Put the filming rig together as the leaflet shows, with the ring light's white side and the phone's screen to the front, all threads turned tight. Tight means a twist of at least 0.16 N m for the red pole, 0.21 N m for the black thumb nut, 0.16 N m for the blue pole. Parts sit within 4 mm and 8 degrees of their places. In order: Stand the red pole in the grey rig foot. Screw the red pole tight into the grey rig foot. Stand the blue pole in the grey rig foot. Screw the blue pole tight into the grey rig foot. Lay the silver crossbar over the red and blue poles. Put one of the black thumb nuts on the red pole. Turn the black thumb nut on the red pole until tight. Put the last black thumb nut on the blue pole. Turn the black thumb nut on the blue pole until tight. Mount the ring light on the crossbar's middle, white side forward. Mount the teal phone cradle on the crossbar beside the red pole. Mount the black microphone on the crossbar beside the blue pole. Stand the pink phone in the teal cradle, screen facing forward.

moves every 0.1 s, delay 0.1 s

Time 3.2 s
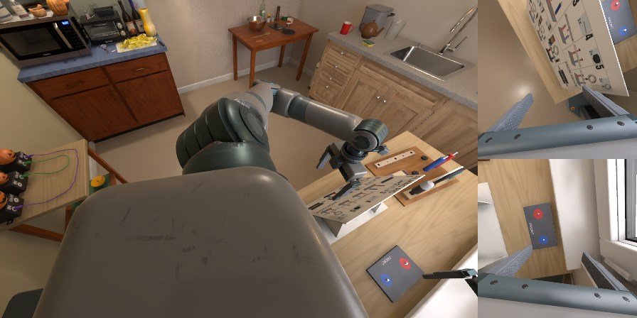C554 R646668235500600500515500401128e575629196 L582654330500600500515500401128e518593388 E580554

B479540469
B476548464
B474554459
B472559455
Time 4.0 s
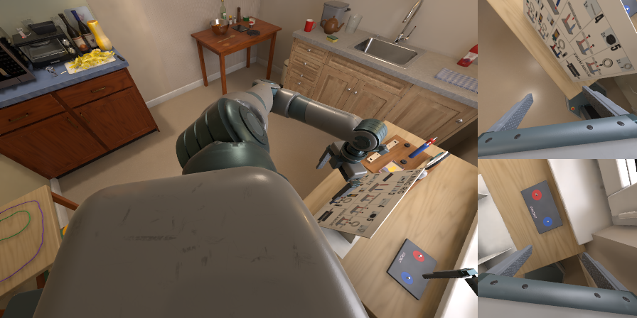C554 R647668235500600500515500401128e574629196 L583654330500600500515500401128e520594388 E580554

B469564451
B470561453
B473556456
B475550461
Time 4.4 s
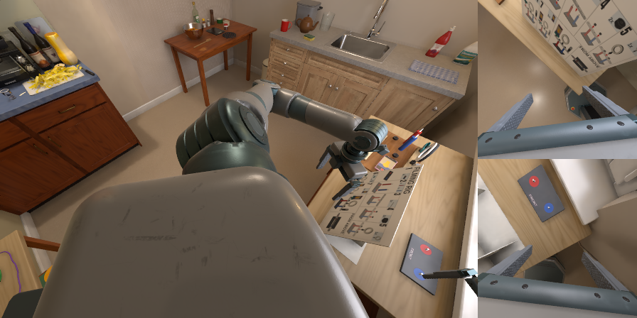C554 R647668234501600500515500401128e575629194 L583654329500600500515500401128e520594386 E580554

B478544466
B481536472
B486528478
B490519485
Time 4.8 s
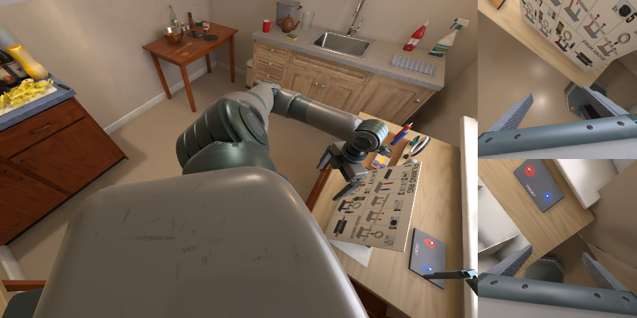C554 R647668234501600500515500401128e577629193 L583654329500600500515500401128e520594385 E580554

B495510492
hold
hold
R500490499e516490481 B500500500
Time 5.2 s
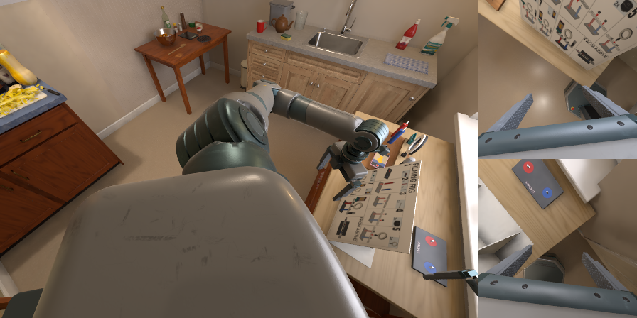C554 R647668234501600500515500401128e577629193 L583654329500600500515500401128e520594384 E580554

R499478500e528481467
R498462501e542467452
R498451499e547456452
R498444497e548448456
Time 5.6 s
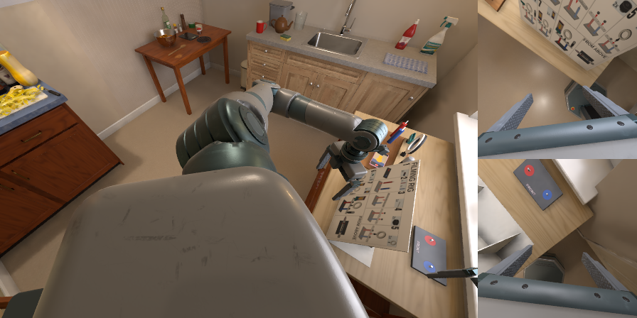C554 R647661235501600499516499401128e587622181 L583654330500600500515500401128e519594385 E580554

R498443496e543446465
R498450497e534452475
R498460498e525462484
R498474499e515476492
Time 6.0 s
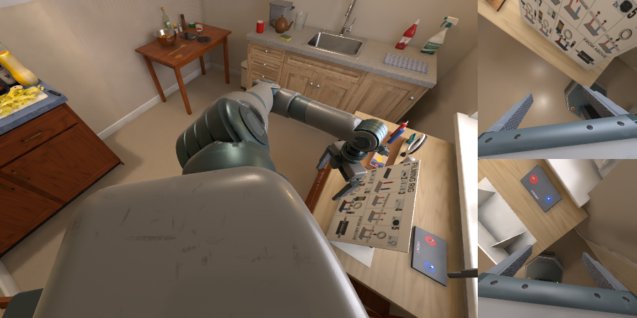C554 R647644235501600499515499401128e599606171 L583654330500600500515500401128e519594385 E580554

hold
hold
hold
hold
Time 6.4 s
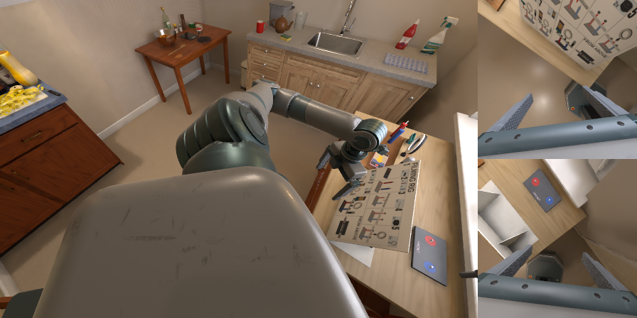C554 R647639235501600500515500401128e601603170 L583654330500600500515500401128e519594385 E580554

R499499499
hold
R498498499
hold
R498498498
hold
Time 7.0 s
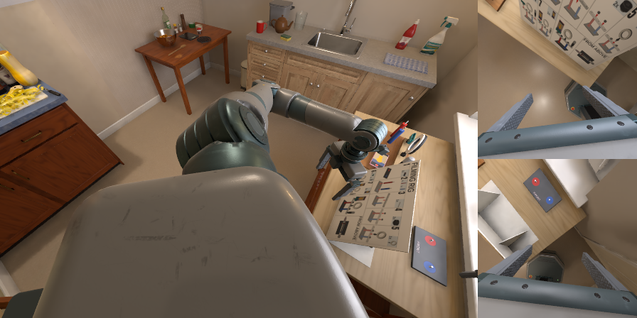C554 R646639235501600500515500401128e601603170 L583654330500600500515500401128e519594385 E580554

hold
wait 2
B500505500
B499515501
B499526502
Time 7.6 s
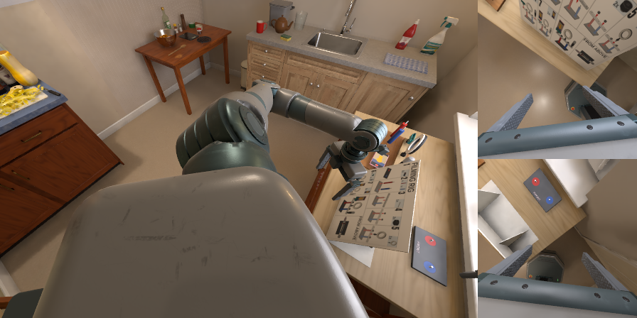C554 R646639235500600500515500401128e600603172 L583654330500600500515500401128e518594388 E580554

B498536503
B498546504
B497554504
B498559504
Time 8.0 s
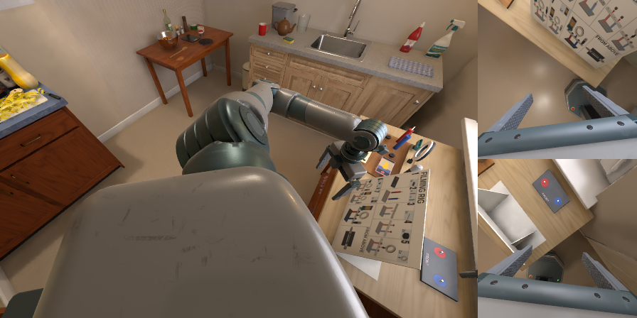C554 R646639235500600500515500401128e600603174 L583654330500600500515500401128e518594389 E580554

B497563505
B497566506
B497567505
B497565505
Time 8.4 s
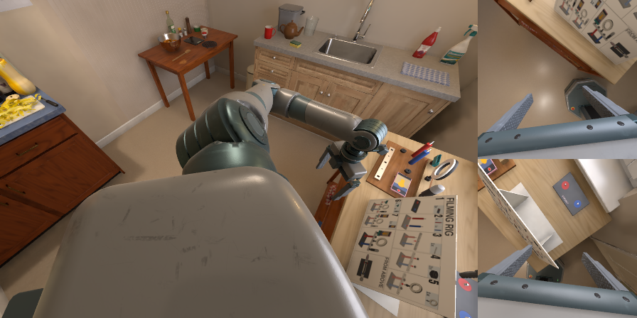C554 R646639235500600500515500401128e600603173 L583654330500600500515500401128e518594389 E580554

B497562505
B497557505
B498551504
B498543504
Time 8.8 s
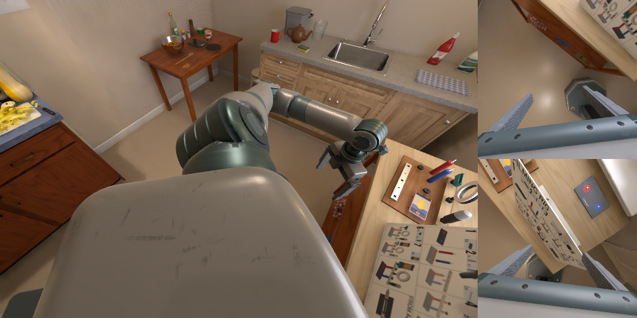C554 R646639234501600500515500401128e600603171 L583654329500600500515500401128e519594387 E580554

B499534503
B499523502
B500512501
B501504500
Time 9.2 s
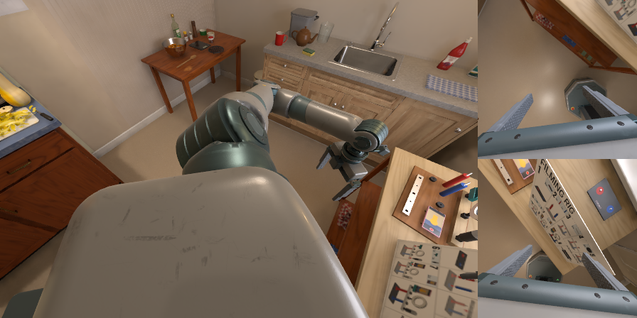C555 R646639233501600500515499401128e601603168 L583654329500600499515499401128e520594384 E580554

B505504501
B510508502
B516513503
B522517503
